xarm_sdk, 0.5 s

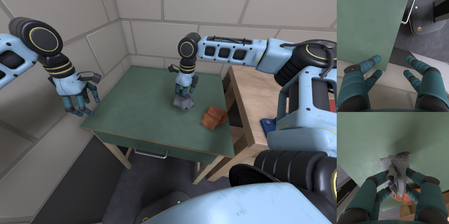R 480 -270 260, 0 0 -100, 46 -89 0, 9, tips 18 2 130, 19 28 131, -19 25 130, -19 3 128. L 512 115 322, 0 1 -100, -95 33 0, 49, tips 18 32 131, 19 -32 131, -19 -33 131, -19 33 131. Base. Head -24 49. Camera 126 -33 627, 60 -27 -75, -41 -91 0
right.set_servo_cartesian([480.1, -270.1, 260.3, -180.0, 0.0, 27.3])
right.set_gripper_position(71)
right.move_thumb(18.1, 2.0, 130.0)
right.move_index(18.6, 27.6, 130.7)
right.move_middle(-18.6, 25.3, 130.2)
right.move_ring(-18.6, 2.6, 128.2)
left.set_servo_cartesian([512.0, 114.5, 322.0, 179.8, 0.4, -109.0])
left.set_gripper_position(371)
left.move_thumb(18.3, 32.5, 131.1)
left.move_index(18.6, -32.5, 131.1)
left.move_middle(-18.6, -32.6, 131.2)
left.move_ring(-18.6, 32.6, 131.2)
base.move(0.0, 0.0, 0.0)
head.move(-24.0, 48.8)

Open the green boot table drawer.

right.set_servo_cartesian([479.8, -270.0, 260.1, -180.0, 0.0, 27.3])
right.set_gripper_position(0)
right.move_thumb(18.2, 13.1, 123.3)
right.move_index(18.6, 8.7, 125.0)
right.move_middle(-18.6, 9.1, 125.7)
right.move_ring(-18.6, 14.6, 120.3)
left.set_servo_cartesian([512.2, 114.4, 321.8, 179.8, 0.3, -109.0])
left.set_gripper_position(372)
left.move_thumb(18.3, 33.2, 131.0)
left.move_middle(-18.6, -32.8, 131.5)
left.move_ring(-18.6, 32.3, 131.2)
base.move(-17.1, 8.5, 0.7)
